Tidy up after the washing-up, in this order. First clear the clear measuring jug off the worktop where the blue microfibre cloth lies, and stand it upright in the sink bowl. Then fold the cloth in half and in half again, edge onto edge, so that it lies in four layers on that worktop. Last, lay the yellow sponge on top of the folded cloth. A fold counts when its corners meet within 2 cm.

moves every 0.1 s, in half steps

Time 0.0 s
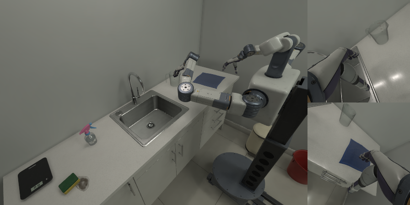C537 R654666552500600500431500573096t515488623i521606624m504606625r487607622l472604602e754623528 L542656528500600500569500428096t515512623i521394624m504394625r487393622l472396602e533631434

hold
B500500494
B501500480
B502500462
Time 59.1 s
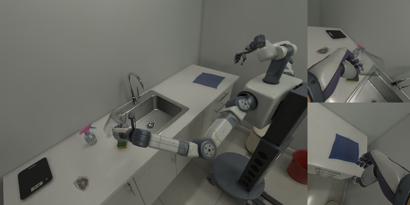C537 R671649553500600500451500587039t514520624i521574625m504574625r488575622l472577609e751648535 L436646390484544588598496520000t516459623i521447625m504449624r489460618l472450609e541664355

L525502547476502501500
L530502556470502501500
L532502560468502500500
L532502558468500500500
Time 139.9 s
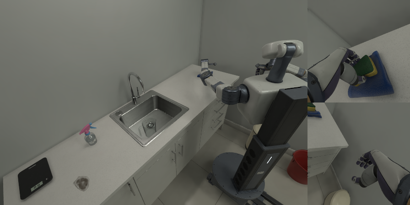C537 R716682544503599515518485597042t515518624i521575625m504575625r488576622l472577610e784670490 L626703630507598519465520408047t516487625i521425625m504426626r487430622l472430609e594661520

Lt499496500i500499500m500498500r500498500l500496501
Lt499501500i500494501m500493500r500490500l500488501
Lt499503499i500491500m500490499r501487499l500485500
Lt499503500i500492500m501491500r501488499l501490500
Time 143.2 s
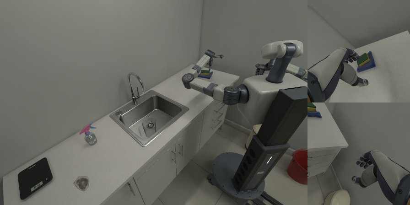C537 R716682544503599515518485597042t515518624i521575625m504575625r488576622l472577610e784671490 L621667588507598519465520408076t515499625i521408626m504408625r487407621l473409608e552653504

hold
hold
hold
hold
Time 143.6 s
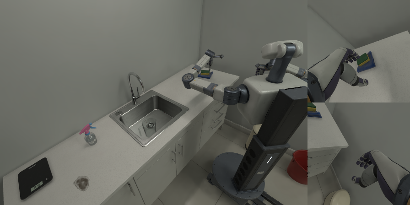C537 R716682544503599515518485597042t515518624i521575625m504575625r488576622l472577610e784671490 L621667588507598519465520408076t515499625i521408626m504408625r487407621l473409608e552653504

hold
hold
hold
hold
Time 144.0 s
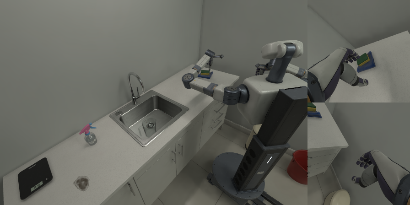C537 R716682544503599515518485597042t515518624i521575625m504575625r488576622l472577610e784671490 L621667588507598519465520408076t515499625i521408626m504408625r487407621l473409608e552653504

done
